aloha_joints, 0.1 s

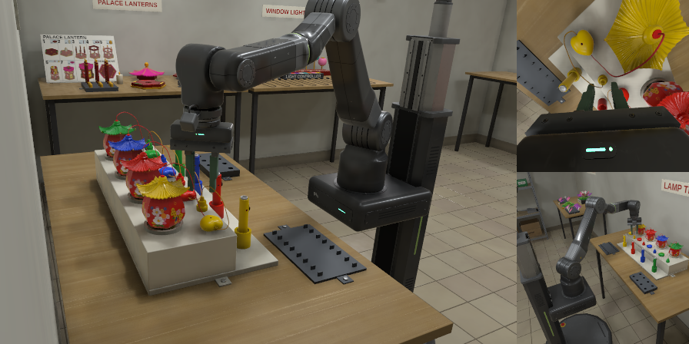R joints -26 51 46 0 83 -33, 679 227 139, 0 0 -100, 85 -52 0, 30. Torso joints 365. Base. Camera 977 973 460, -46 -82 -34, -88 48 5
[-0.450, 0.888, 0.799, -0.001, 1.453, -0.573, 0.28, 0.365, 0.000, 0.000, 0.000]

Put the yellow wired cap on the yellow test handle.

[-0.451, 0.900, 0.823, -0.001, 1.417, -0.571, 0.28, 0.365, 0.000, 0.000, 0.000]
